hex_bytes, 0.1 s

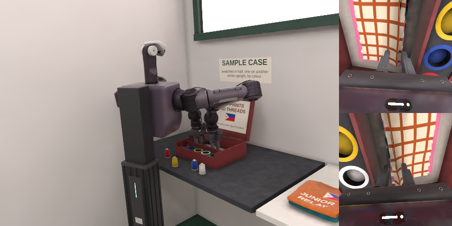R 234 598 1616, 10 99 8, 79 -13 60, 26. L 147 598 1728, 10 99 8, -79 12 -61, 25. Base. Camera 653, -2 21 98, 100 8 0

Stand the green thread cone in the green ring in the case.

8037EB7CF8A57FC804C3380581C7D67638027FBC4A800800800
